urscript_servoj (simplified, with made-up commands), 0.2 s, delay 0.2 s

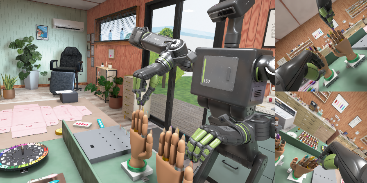R joints 110 15 -103 106 57 -85 104, 517 4 1064, 21 1 -98, 97 -15 21, 0, tips 15 42 124, 17 54 126, 6 45 64, -10 42 56, -22 41 51. L joints 37 68 -72 135 -29 -49 93, 451 177 940, 63 -19 -75, -72 21 -66, 8, tips 15 -36 124, 21 -58 125, 4 -58 125, -12 -58 122, -28 -60 109. Torso joints 426. Camera 858 461 1218, -57 -80 -21, -82 57 6
right: servoj([1.9194, 0.2665, -1.7919, 1.8468, 1.0023, -1.4797, 1.8150])
right: rq_move(255)
right: set_thumb([0.015, 0.042, 0.124])
right: set_index([0.017, 0.054, 0.126])
right: set_middle([0.006, 0.045, 0.064])
right: set_ring([-0.010, 0.042, 0.056])
right: set_little([-0.022, 0.041, 0.051])
left: servoj([0.6397, 1.1859, -1.2634, 2.3482, -0.5127, -0.8590, 1.6207])
left: rq_move(235)
left: set_thumb([0.015, -0.036, 0.124])
left: set_index([0.021, -0.058, 0.125])
left: set_middle([0.004, -0.058, 0.125])
left: set_ring([-0.012, -0.058, 0.122])
left: set_little([-0.028, -0.060, 0.109])
set_torso([0.426])

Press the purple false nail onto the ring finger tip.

right: servoj([1.9170, 0.2688, -1.7935, 1.8491, 0.9993, -1.4791, 1.8166])
right: rq_move(254)
right: set_thumb([0.017, 0.054, 0.120])
right: set_index([0.019, 0.042, 0.121])
right: set_little([-0.021, 0.040, 0.052])
left: set_thumb([0.015, -0.035, 0.124])
left: set_index([0.021, -0.059, 0.125])
left: set_middle([0.004, -0.058, 0.126])
